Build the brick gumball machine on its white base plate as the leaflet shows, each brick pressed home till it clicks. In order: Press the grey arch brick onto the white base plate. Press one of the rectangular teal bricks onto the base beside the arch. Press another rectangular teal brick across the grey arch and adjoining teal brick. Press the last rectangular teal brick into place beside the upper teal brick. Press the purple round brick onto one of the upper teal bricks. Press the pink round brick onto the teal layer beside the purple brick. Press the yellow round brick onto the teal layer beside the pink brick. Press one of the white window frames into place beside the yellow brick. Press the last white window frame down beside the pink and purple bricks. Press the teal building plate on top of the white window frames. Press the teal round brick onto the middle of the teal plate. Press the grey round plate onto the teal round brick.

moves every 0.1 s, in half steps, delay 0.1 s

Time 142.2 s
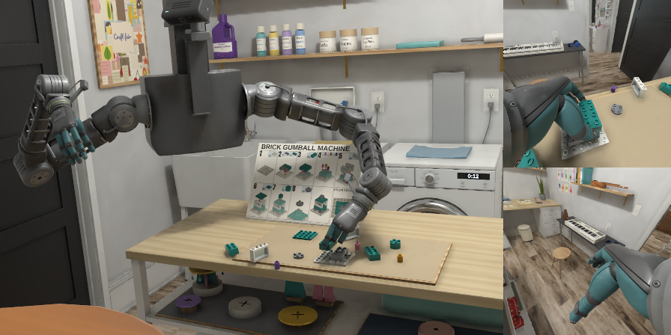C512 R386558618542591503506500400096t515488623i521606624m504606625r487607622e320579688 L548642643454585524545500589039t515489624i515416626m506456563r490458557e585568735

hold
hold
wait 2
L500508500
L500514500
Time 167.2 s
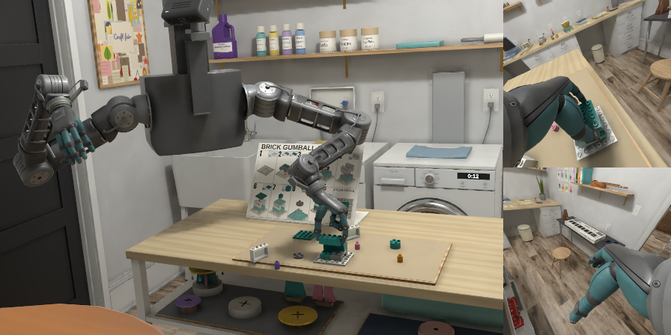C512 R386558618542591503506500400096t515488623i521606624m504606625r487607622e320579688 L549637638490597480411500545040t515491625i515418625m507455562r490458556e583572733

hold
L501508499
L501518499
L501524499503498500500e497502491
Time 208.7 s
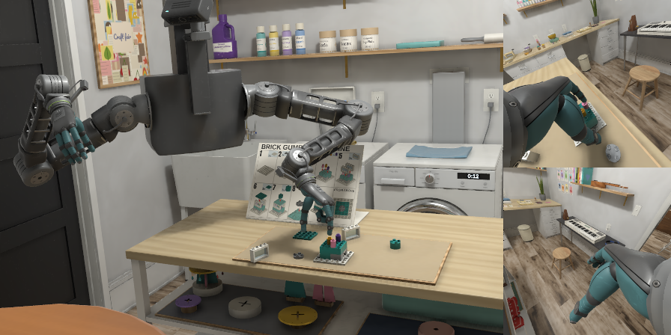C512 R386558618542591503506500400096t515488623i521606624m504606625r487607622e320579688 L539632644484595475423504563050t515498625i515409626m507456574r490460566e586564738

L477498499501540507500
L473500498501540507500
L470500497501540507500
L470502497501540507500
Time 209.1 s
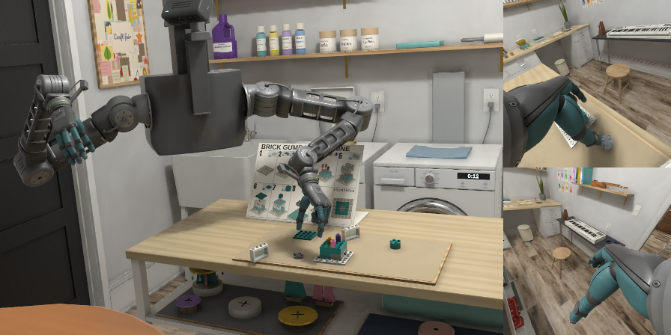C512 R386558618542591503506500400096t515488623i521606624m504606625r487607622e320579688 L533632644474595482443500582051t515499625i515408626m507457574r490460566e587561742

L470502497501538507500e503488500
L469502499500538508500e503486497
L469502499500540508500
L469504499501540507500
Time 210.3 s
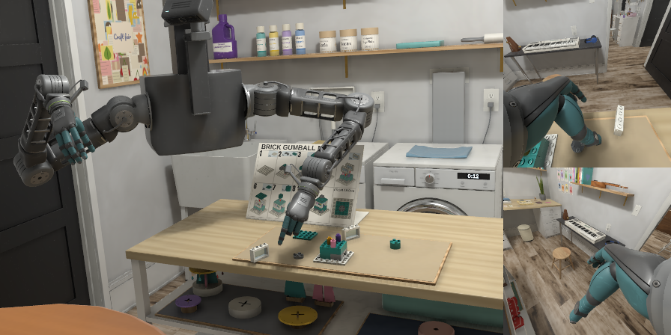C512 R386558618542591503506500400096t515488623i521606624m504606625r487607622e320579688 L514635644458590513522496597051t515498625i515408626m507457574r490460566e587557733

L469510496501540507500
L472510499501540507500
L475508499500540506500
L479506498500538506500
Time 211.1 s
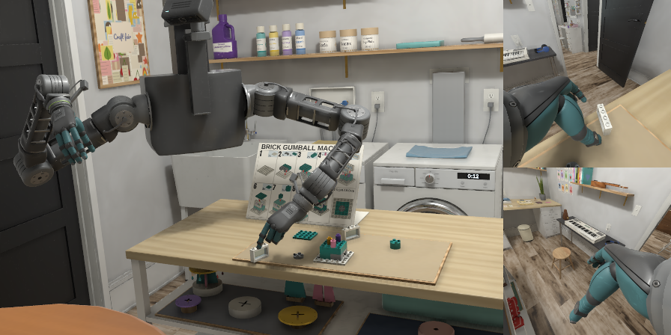C512 R386558618542591503506500400096t515488623i521606624m504606625r487607622e320579688 L503639644463586534567499574051t515498625i515408626m507456574r490460566e580566718

L489512502501514501500
hold
hold
hold
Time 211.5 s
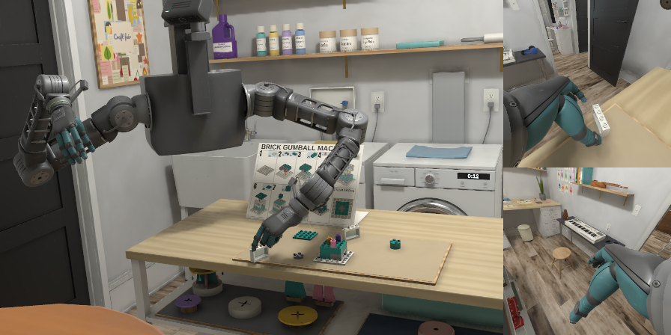C512 R386558618542591503506500400096t515488623i521606624m504606625r487607622e320579688 L501641645465585538573499568051t515498625i515408626m507456574r490460566e578569715

L493510507
L484520515497498500500e501500501
L479528522
L482528519500496500500
L485524514500498500500
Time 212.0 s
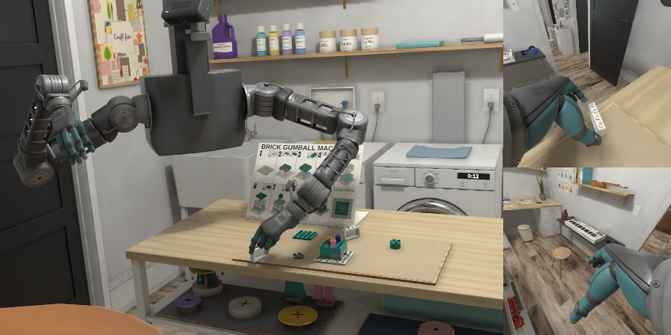C512 R386558618542591503506500400096t515488623i521606624m504606625r487607622e320579688 L498644647465586537572500569051t515498625i515408626m507457574r490460566e578569715

L490520510
hold
L500504503
L500500500
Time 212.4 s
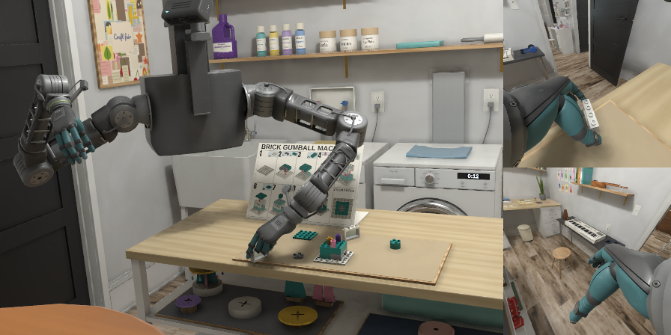C512 R386558618542591503506500400096t515488623i521606624m504606625r487607622e320579688 L496648649464586537572500570051t515498625i515408626m507456574r490460566e578571715

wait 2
Lt500489500i500511500
hold
Lt500489500i500510500
Lt500501500i500500499
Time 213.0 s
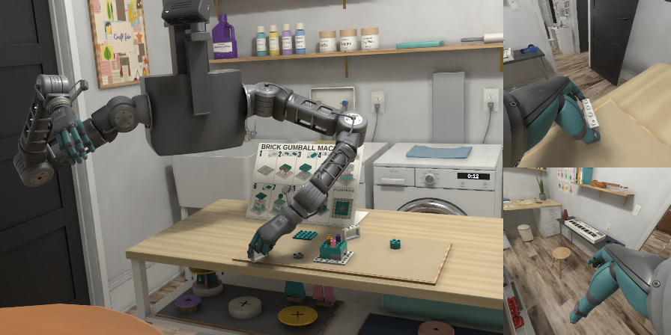C512 R386558618542591503506500400096t515488623i521606624m504606625r487607622e320579688 L496648649464586537572500570041t515492625i515416626m507457574r490460566e578571716

Lt501495500i501506500m500500499r500500499
Lt501489499i501512499m500500497r500500497
L503492500500498500500t501486499i501513499
L510478499500494500500t500484499i501515499m500500497r500500497
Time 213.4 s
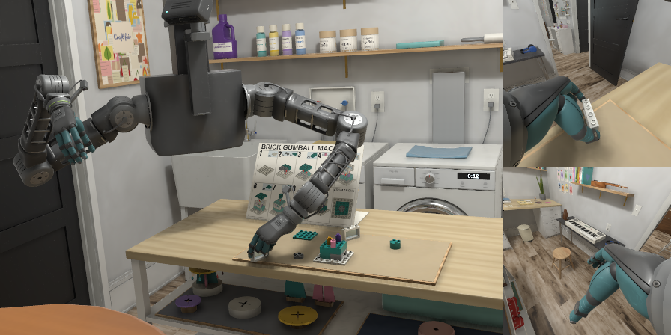C512 R386558618542591503506500400096t515488623i521606624m504606625r487607622e320579688 L496648649464586537572500570040t515491625i515417625m507456573r490460564e578571716

L530464497500490500500i501515499m500500497r500500497
L555456498500486500500m500500497
L581454496500484500500m500500497r500500497
L595452494500484500500e526466552
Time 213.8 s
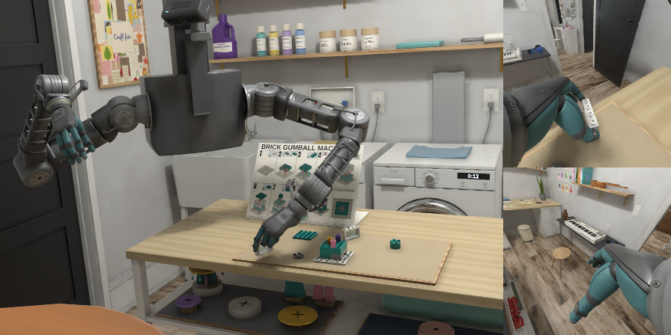C512 R386558618542591503506500400096t515488623i521606624m504606625r487607622e320579688 L502642649462586534567500574039t515490625i515417625m507456569r490460561e581567720

L602456492500484500500m500500497r500499497e524466552
L606460491501482501500e519470550
L606470494501482501500m500500497
L601476494500482500500t501484499m500499498r500499499
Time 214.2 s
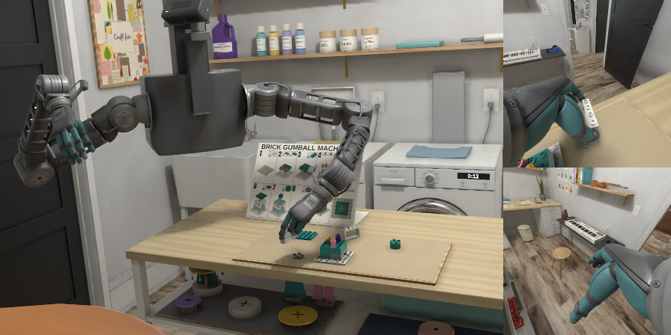C512 R386558618542591503506500400096t515488623i521606624m504606625r487607622e320579688 L522633647458586529558500581039t515490625i515417625m507456566r490459557e586561731

L591484495500484500500
L577490494500484500500
L560498497500486500500m500499499r500499499
L538506497500490500500
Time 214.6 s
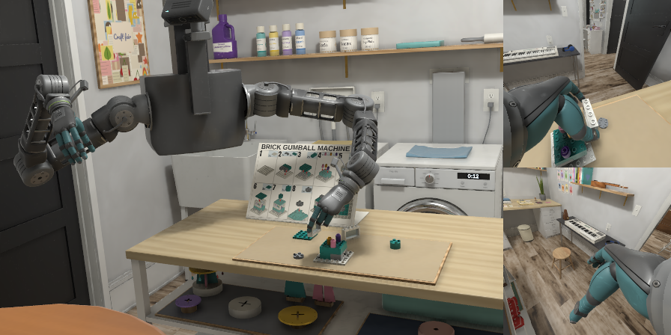C512 R386558618542591503506500400096t515488623i521606624m504606625r487607622e320579688 L540629646455586524548501588039t515490625i515417625m507455564r490458556e587559738

L520508498500494500500
hold
hold
hold
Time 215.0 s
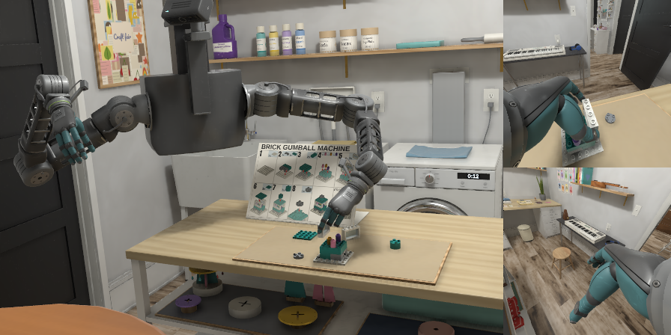C512 R386558618542591503506500400096t515488623i521606624m504606625r487607622e320579688 L545630645453586522543501590040t515490625i515417625m507455563r490457556e588559739

L500508500501498499500
L500516500
L501522499501498499500
L501522499501498499500
L503518497
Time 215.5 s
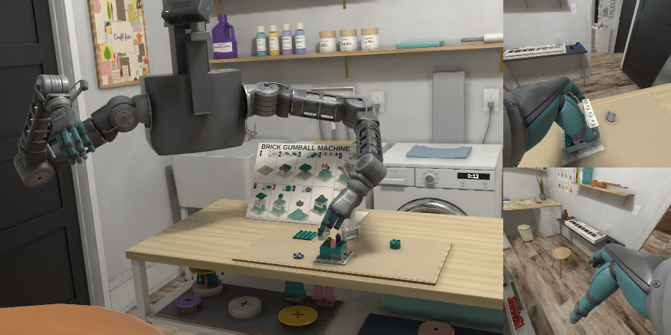C512 R386558618542591503506500400096t515488623i521606624m504606625r487607622e320579688 L545633645454586522542500591040t515490625i515417625m507455563r490457556e587560739

L503514497
L501508499
L500504500
Lt502485499
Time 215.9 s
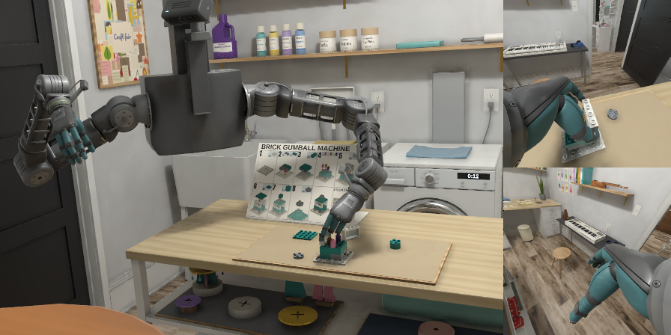C512 R386558618542591503506500400096t515488623i521606624m504606625r487607622e320579688 L546636645454586522542499591040t515490625i515417625m507455563r490457556e587561738

L501502501
hold
L499502501
hold
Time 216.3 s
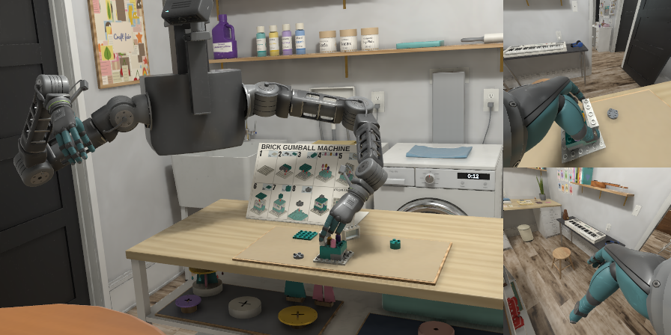C512 R386558618542591503506500400096t515488623i521606624m504606625r487607622e320579688 L546636645454586522542499591040t515490625i515417625m507455563r490457556e587561738

L497500500
L499500499
hold
L501502499
hold
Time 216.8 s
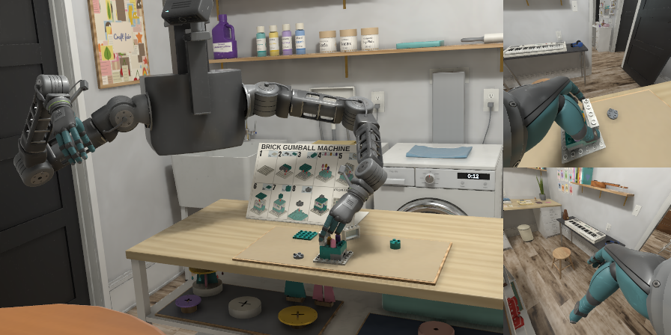C512 R386558618542591503506500400096t515488623i521606624m504606625r487607622e320579688 L546636645454586522542499591040t516490625i515417625m507455563r490457556e587561738

L503502500
hold
L500502503
hold
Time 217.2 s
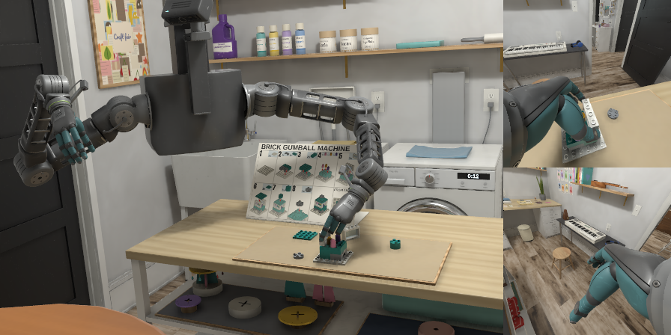C512 R386558618542591503506500400096t515488623i521606624m504606625r487607622e320579688 L546636645454586522542499591040t516490625i515417625m507455563r490457556e587561738

L499504501
L499504501
hold
Lt499485498
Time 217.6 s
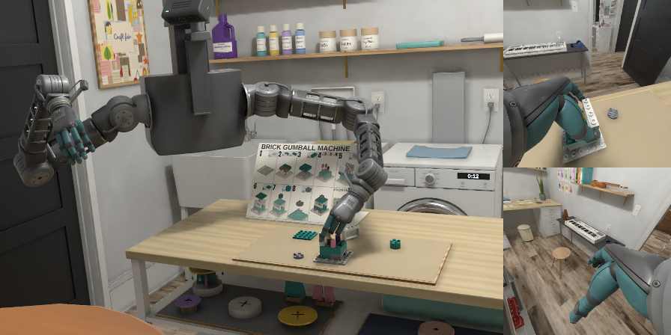C512 R386558618542591503506500400096t515488623i521606624m504606625r487607622e320579688 L546637645454586522542499591040t516490625i515417625m507455563r490457556e587561738

hold
Lt499492500i500508500
L499502501t500500501i500501500
Lt500502500i500498500
Lt500504500i500496500
Lt500504500i500496500
Lt500502500
Lt500501500i500498500m500501505r500502504
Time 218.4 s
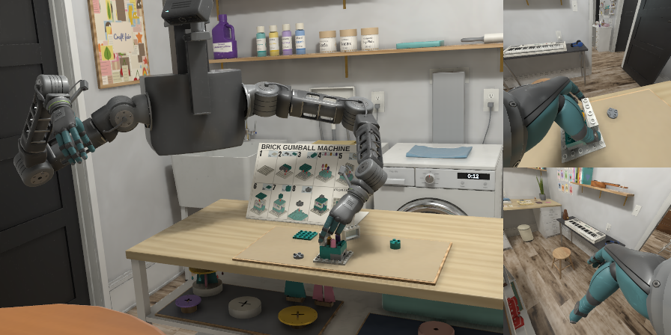C512 R386558618542591503506500400096t515488623i521606624m504606625r487607622e320579688 L546637645454586522542499591047t516495625i515412626m507455563r490457556e587561738

Lm500501506r500501505
L500490500500500497500t499501500i500499500m500500506r500501505
L499472501497500491500m500500506r500501506e505478509
L501456507496500484500m500501505r500501505e509462519
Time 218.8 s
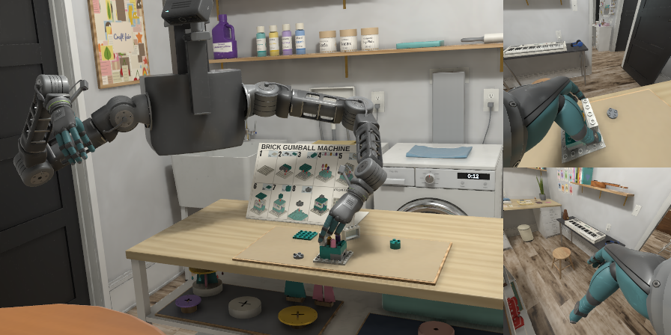C512 R386558618542591503506500400096t515488623i521606624m504606625r487607622e320579688 L546636645455587522542498591048t515496625i515411626m507455569r490459561e587561738

L505452520495500477500e510460534
L509462533495500474500m500501502r500500502
L511480544497500476500
L513496543496500481500
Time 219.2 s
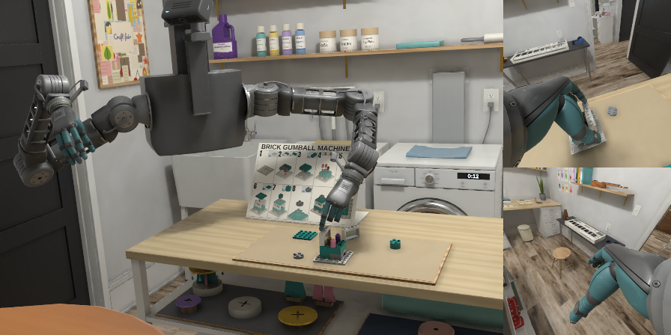C512 R386558618542591503506500400096t515488623i521606624m504606625r487607622e320579688 L548628649469593519541495591048t515496625i515411625m507457574r490460566e589554744

L510504532498502486500
L505512517499502490500
L501520510
L497524508
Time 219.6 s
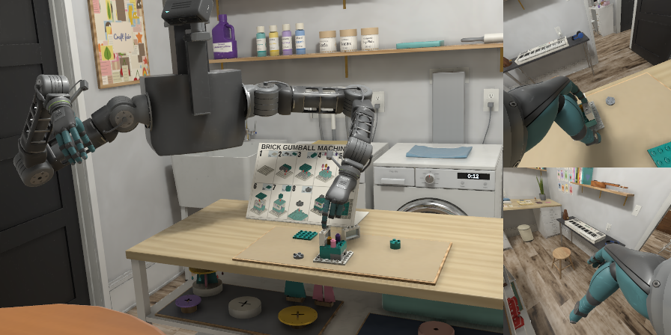C512 R386558618542591503506500400096t515488623i521606624m504606625r487607622e320579688 L550629655478596518541493591047t515496625i515411625m507457574r490460566e589552751

L497526511
L497528511
L497526511i499499500
L497520511
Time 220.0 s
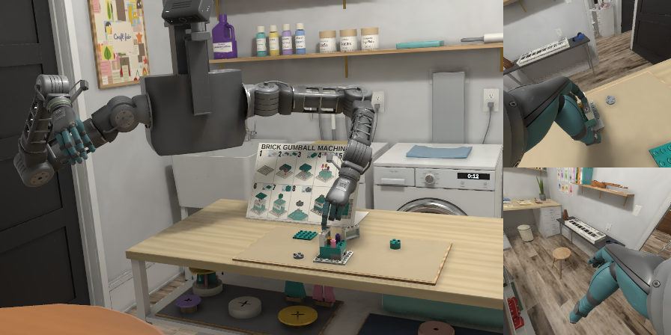C512 R386558618542591503506500400096t515488623i521606624m504606625r487607622e320579688 L550630655478596515541495591047t515496625i516411625m507457574r490460566e589552752

L497512506
L499500501
L500486497
L502482496504500499500i499500500
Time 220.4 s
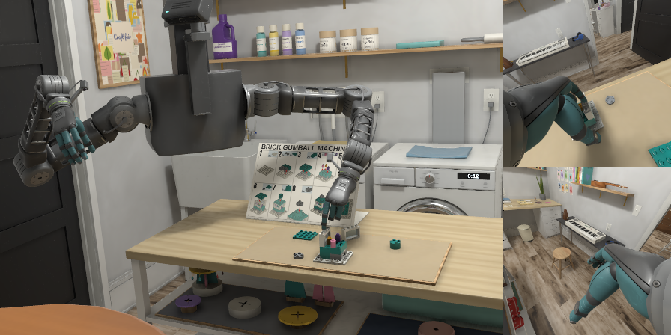C512 R386558618542591503506500400096t515488623i521606624m504606625r487607622e320580688 L550630655478596516541494591048t515496625i515410625m507457574r490460566e589552752

hold
hold
Li501500500
hold
L500498500t500502499i500498500
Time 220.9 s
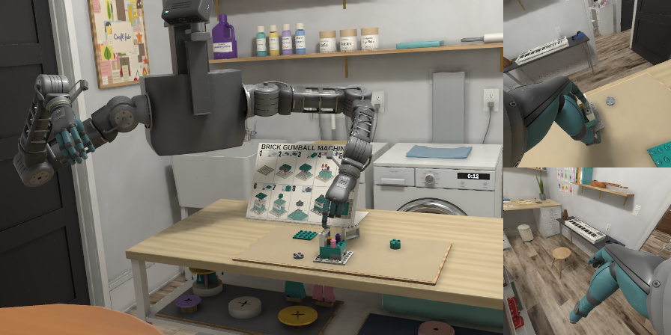C512 R386558618542591503506500400096t515488623i521606624m504606625r487607622e320579688 L550628655478596518541493591048t515496625i515410625m507457574r490460566e589552752

L505492506500506500500i500498500
L514488512497514500500t500502500
L528486521497524500500
L537488531496530501500
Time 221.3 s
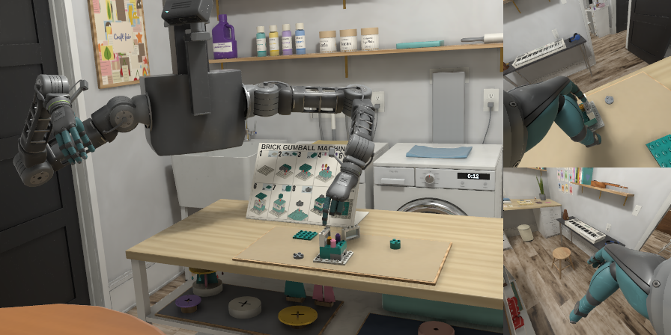C512 R386558618542591503506500400096t515488623i521606624m504606625r487607622e320579688 L552626656479596518547494588051t515498624i515408625m507457574r490460566e589551752

L548490543496536501500
L559494552494538500500
L566500556494538500500
L563508553496538501500
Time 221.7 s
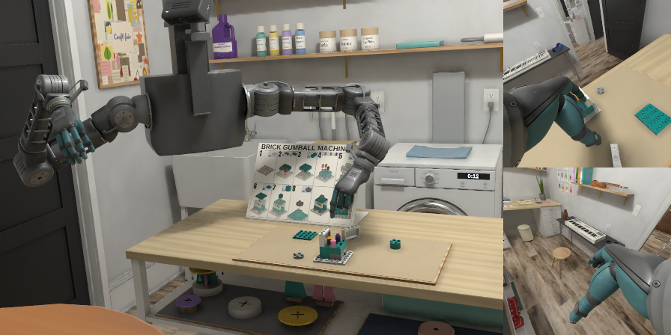C512 R386558618542591503506500400096t515488623i521606624m504606625r487607622e320579688 L562624665484597519567497574051t515498625i515408625m507457574r490460566e589550757

L552522547496536501500
L540534540496532501500
L524550532497524500500
L510556523499516499500
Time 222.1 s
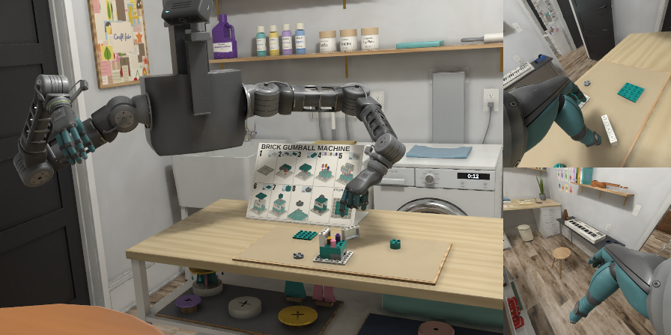C512 R386558618542591503506500400096t515488623i521606624m504606625r487607622e320579688 L572629675487597519582500557051t515498625i515408625m507457574r490460566e589550759

L499552514500510500500
L497538508
L500520503499502499500
hold
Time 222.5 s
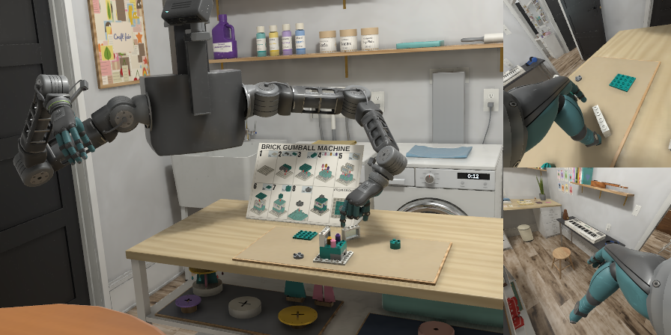C512 R386558618542591503506500400096t515488623i521606624m504606625r487607622e320579688 L572639677488597520586500552051t515498625i515408625m507457574r490460566e589553757

L499500499
hold
hold
L495512507
L492526512501498501500
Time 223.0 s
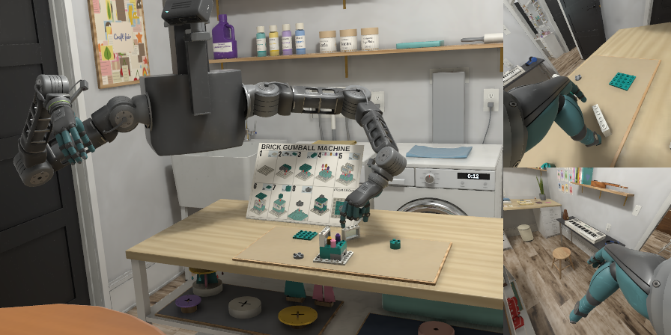C512 R386558618542591503506500400096t515488623i521606624m504606625r487607622e320579688 L572639677489598519586500551051t515498625i515408625m507457574r490460566e589553757

L489536518
L491536517
L492532512
L495524507e500498497
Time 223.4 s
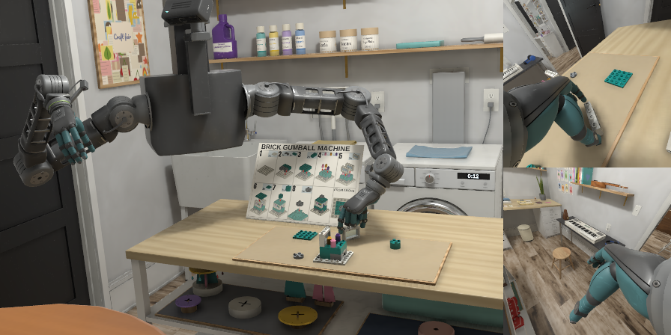C512 R386558618542591503506500400096t515488623i521606624m504606625r487607622e320579688 L571646681488597520585500552051t515498625i515408625m507457574r490460566e588554757

L497512503
hold
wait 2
L501500501t500495500i500507500
L503500503t500489500i500513500
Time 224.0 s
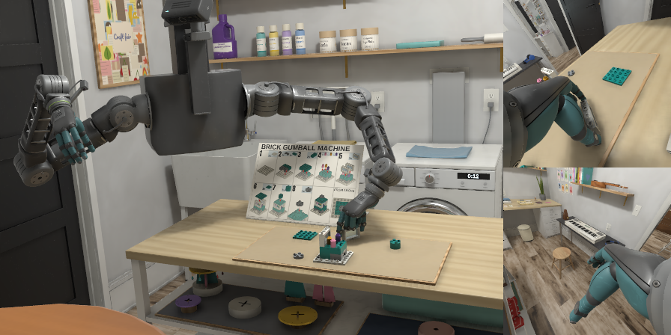C512 R386558618542591503506500400096t515488623i521606624m504606625r487607622e320579688 L570648681488597520585500552051t515498625i515408625m507457574r490460566e589554756

Lt500489500i500513500
L501498501t500490500i500505500
L500484500500498500500t500497500i500504500
L499466499500496500500t501492500i501510500m500500497r500500497
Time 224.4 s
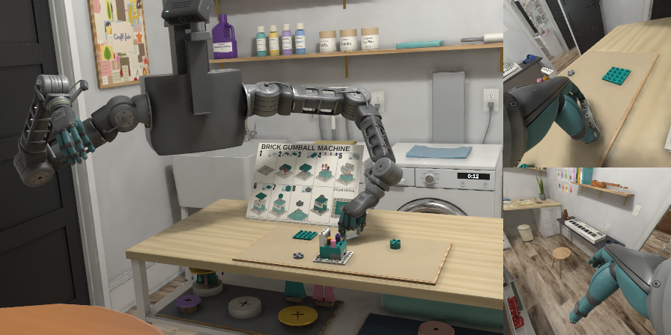C512 R386558618542591503506500400096t515488623i521606624m504606625r487607622e320579688 L570648682488597520585500552040t515492625i515417625m507457574r490460566e589554757

L499440496500494500500t501488499i501516498
L497422491500492500500t501487499m500500497r500500497
L491416473500486500500t501485499m500500497r500500497
L485424451500478500500t501484499m500500497r500500497
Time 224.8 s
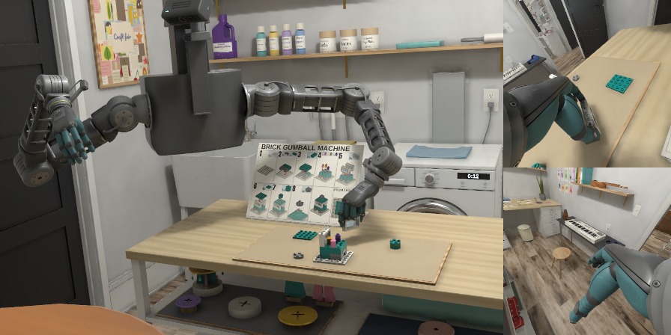C512 R386558618542591503506500400096t515488623i521606624m504606625r487607622e320579688 L570637681488597519583500555040t515493624i515419625m507457571r490460563e588551761

L476446424500470500500m500500497r500500497
L470470405499466501500
L467490397500466503500t500484499i502514499m500500497r500499497
L468500396500466500500e504514436
